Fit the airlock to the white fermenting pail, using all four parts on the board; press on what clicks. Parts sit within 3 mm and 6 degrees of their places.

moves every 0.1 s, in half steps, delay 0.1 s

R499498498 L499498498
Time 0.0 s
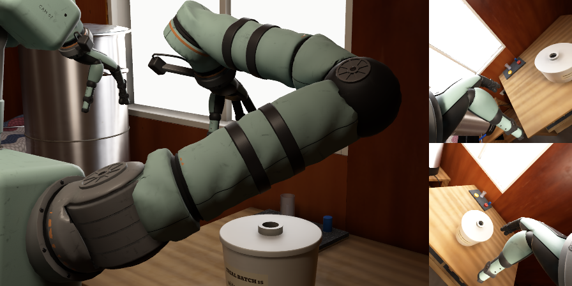C514 R504565513500600500561500579081t513490603i518589604m503590605e539536440 L447559565500600500439500421080t513510603i518411604m503410605e365537572

B500501498
B499504492
R497496499 B499507485
L495496498 B499511477
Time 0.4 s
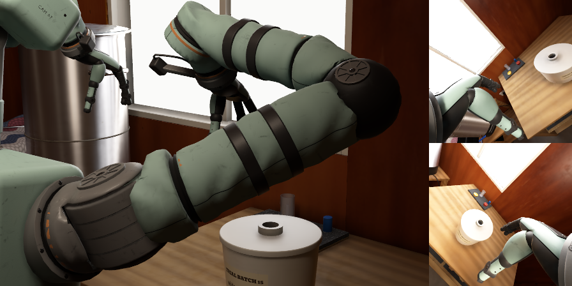C514 R505565512500600500562500578081t513490603i518589604m503590605e538536439 L448559565500600500438500422080t513510603i518411604m503410605e366537572

B498515469
B497518462
B497521456
B497525450
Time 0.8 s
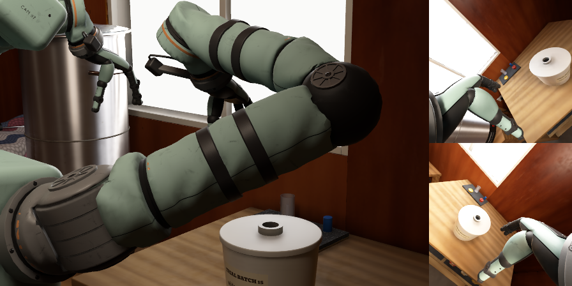C514 R504565506500600500570500571081t513490603i518589604m503590605e531536431 L453559564500600500430500429080t513510603i518411604m503410605e372537579

B497528443
B497530437
B497532433
B496534430
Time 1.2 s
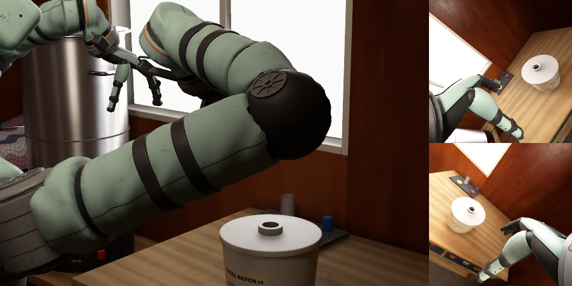C514 R502565497500600500581500559081t513490603i518589604m503590605e516536417 L461559562500600500419500441080t513510603i518411604m503410605e384537591

B496536426
B496538423
B497538421
B497539420
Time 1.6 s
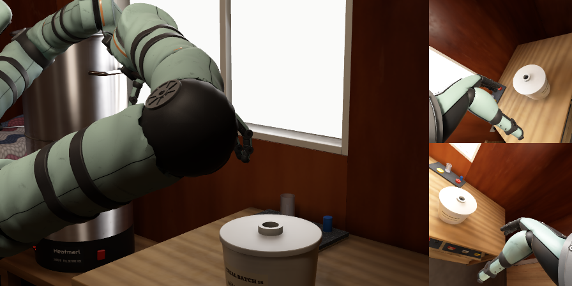C514 R495565484500600500593500537081t513490603i518589604m503590605e492536404 L472559557500600500407500464080t513510603i518411604m503410605e403537604

B496539419
B496539419
B497539420
B497538421
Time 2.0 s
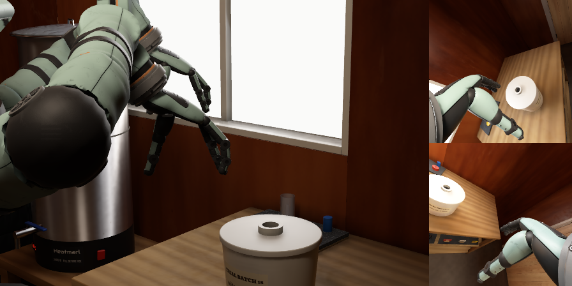C514 R487565472500600500599500512081t513490603i518589604m503590605e463536396 L483559549500600500401500488080t513510603i518411604m503410605e427537611

B496537424
B496535427
B497533431
B497531436
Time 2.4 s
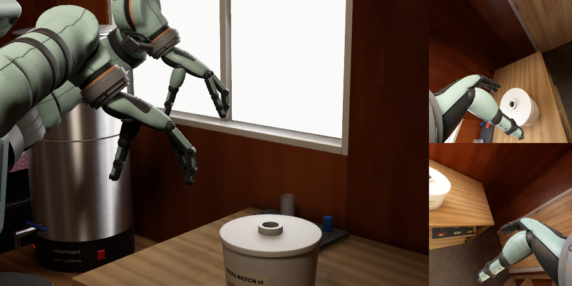C514 R476565464500600500599500489081t513490603i518589604m503590605e435536396 L490559540500600500401500511080t513510603i518411604m503410605e451537613

B497529441
B497526446
B497523452
B497520458
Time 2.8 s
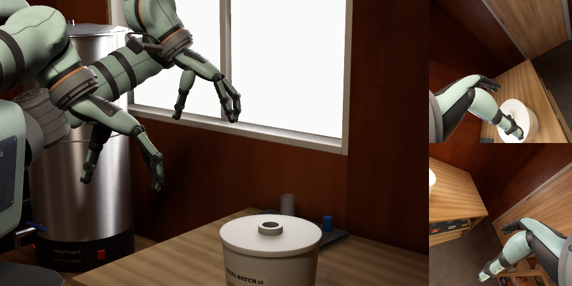C514 R467565460500600500596500471081t513490603i518589604m503590605e413536400 L494559532500600500404500529080t513510603i518411604m503410605e469537611

B498517465
B498513473
B498509480
B499506488
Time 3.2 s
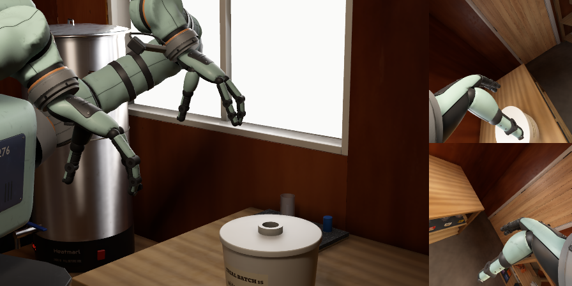C514 R461565458500600500592500462081t513490603i518589604m503590605e400536404 L496559527500600500408500538080t513510603i518411604m503410605e480537607

B500503495
hold
hold
hold
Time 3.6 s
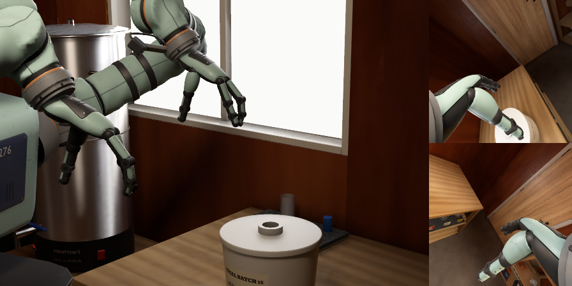C514 R460565458500600500592500460081t513490603i518589604m503590605e398536406 L496559526500600500408500540080t513510603i518411604m503410605e482537607

hold
hold
L505504513500498500500t500495501i500505501m500506500
L512514528500496500500t500489501i500511501m500511500
L521524548500494500500t500489501i500512501m500512500
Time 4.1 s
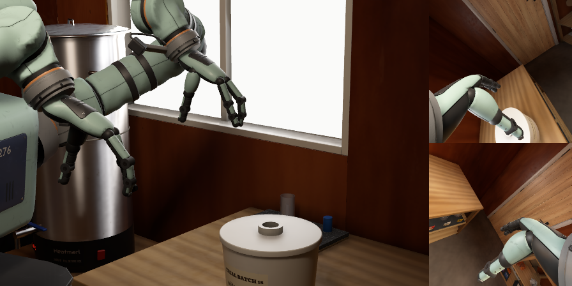C514 R460565458500600500592500460081t513490603i518589604m503590605e398536406 L496560527500600500408500539080t513509604i518413605m503412605e482538608

L529534564500492500500i500506500m500502500
L538540576500490500500t500490501i500505501m500503500
L540544581500488500500t500499500i500501500
L541546583502488499500t500497500i500503500m500505500
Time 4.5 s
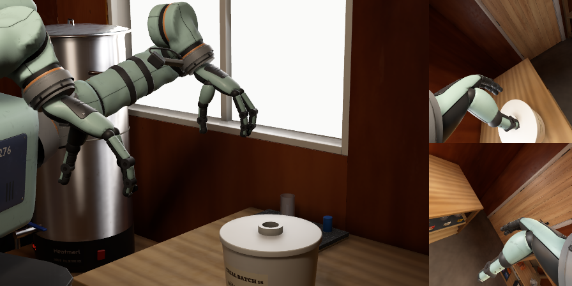C514 R460565458500600500592500460081t513490603i518589604m503590605e398536406 L503568540500600499406500534062t513497605i518424606m503421605e476544620

L540544581502490499500i500501499m500505500
L542544581500490500500t500497500i500501500m500502500
L542546581500488500500t501482498i500511499m500506499
L541546583502488499500t500498500i500502500m500501500
